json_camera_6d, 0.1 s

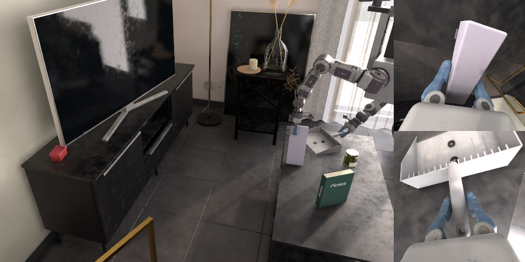R 975 23 2261, -72 67 19, -26 -50 83, 21. L 586 5 1994, -5 96 29, -23 27 -94, 29. Base. Camera 1648, -1 -85 -52
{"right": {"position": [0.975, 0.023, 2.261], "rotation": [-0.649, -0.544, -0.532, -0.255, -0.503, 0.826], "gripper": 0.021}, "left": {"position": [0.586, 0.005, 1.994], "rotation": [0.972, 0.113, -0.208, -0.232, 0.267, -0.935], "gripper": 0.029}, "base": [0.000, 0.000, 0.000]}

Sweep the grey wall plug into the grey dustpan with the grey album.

{"right": {"position": [0.975, 0.023, 2.261], "rotation": [-0.649, -0.544, -0.531, -0.254, -0.503, 0.826], "gripper": 0.014}, "left": {"position": [0.602, -0.024, 2.037], "rotation": [0.955, 0.144, -0.258, -0.288, 0.260, -0.922], "gripper": 0.000}, "base": [0.000, 0.000, 0.000]}
